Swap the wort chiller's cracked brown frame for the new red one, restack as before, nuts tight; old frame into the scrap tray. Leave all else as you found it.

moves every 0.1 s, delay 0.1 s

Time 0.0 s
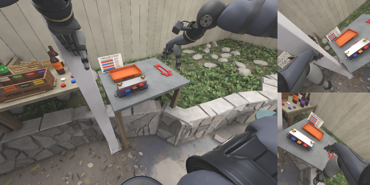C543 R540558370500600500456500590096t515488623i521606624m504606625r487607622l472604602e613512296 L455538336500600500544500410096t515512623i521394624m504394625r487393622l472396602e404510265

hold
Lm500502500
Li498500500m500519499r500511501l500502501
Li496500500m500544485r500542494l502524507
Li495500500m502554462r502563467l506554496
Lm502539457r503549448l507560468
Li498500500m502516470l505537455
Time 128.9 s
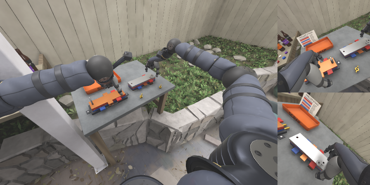C543 R523595404495600494427500568050t515502625i515592626m506543574r490540566l479539559e594556331 L473583349524596517558500418050t515498624i515408626m506457574r490460566l479461559e406545281

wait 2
Rt500499500
Rt500496500i500504500
Rt500491500i500509499
Rt500488499i500512498
Rt501490498i501509498
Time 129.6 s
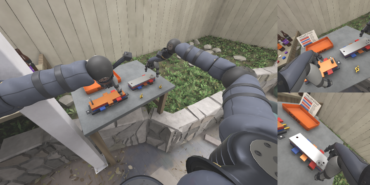C543 R523595404495600494427500568064t514493624i515601625m506544574r490540566l479539559e594556331 L473583349524596517558500418050t515498624i515408626m506457574r490460566l479461559e406545281

hold
hold
Ri500501500
hold
hold
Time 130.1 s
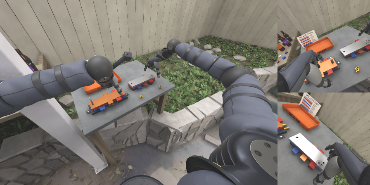C543 R523595404495600494427500568072t515488623i516606624m506544574r490540566l479539559e594556331 L473583349524596517558500418050t515498624i515408626m506457574r490460566l479461559e406545281

hold
Rt500514502i500492502
R500500500t500517500i500488502
R500501500t499515497i499488501
R500502500t499510491i499489494
R500502500t501512484i500489489
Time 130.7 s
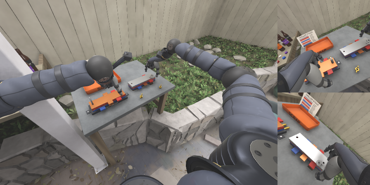C543 R523595404495600494427500568047t515506622i515592625m506544574r490540566l479539559e594556331 L473583349524596517558500418050t515498624i515408626m506457574r490460566l479461559e406545281

R500502500t501511486i501488483
R500502499t501510491i501490488
R500502499t500503497i501495494
R500502500t500503499i500497498
R500502500t499499500
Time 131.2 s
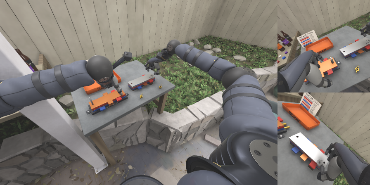C543 R523596404495600494427500568025t517519606i516576608m506544574r490540566l479539559e594556331 L473583349524596517558500418050t515498624i515408626m506457574r490460566l479461559e406545281

R500502500t500503500i501495499m500500499r500500499l500500499
R500502500t501500500i500499500m500500501r499500500l501500500
R500502500t501504499i501495499m500500498r500500499l500500499
Rt500499500i500499500m500500501r500500501l500500501
R500501500t500502499i501497499m500500498r500500499l500500499
